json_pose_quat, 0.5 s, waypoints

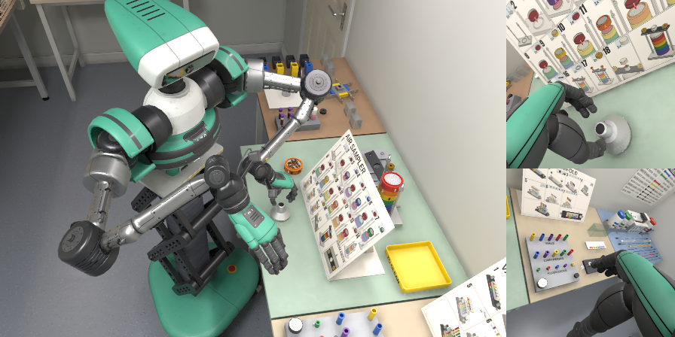R 475 -214 408, 0 0 -100, 100 0 0, 96, tips 15 -12 123, 21 106 124, 4 106 125, -13 107 122, -28 104 102. L 304 165 80, -1 0 -100, -51 -86 0, 42, tips 15 -18 124, 23 -75 125, 6 -75 125, -10 -41 66, -21 -39 59. Base. Camera 751 -634 1188, -40 56 -72, 80 60 2
{"right": {"position": [0.475, -0.214, 0.408], "rotation": [0.001, -0.707, -0.707, 0.001], "gripper": 0.096, "thumb": [0.015, -0.012, 0.123], "index": [0.021, 0.106, 0.124], "middle": [0.004, 0.106, 0.125], "ring": [-0.013, 0.107, 0.122], "little": [-0.028, 0.104, 0.102]}, "left": {"position": [0.304, 0.165, 0.080], "rotation": [0.000, 0.964, -0.265, -0.005], "gripper": 0.042, "thumb": [0.015, -0.018, 0.124], "index": [0.023, -0.075, 0.125], "middle": [0.006, -0.075, 0.125], "ring": [-0.010, -0.041, 0.066], "little": [-0.021, -0.039, 0.059]}, "base": [0.000, 0.000, 0.000]}

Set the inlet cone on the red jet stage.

{"right": {"rotation": [0.000, -0.707, -0.707, 0.000]}, "left": {"position": [0.303, 0.166, 0.050], "gripper": 0.040, "index": [0.023, -0.074, 0.125], "ring": [-0.010, -0.040, 0.066], "little": [-0.021, -0.039, 0.060]}}
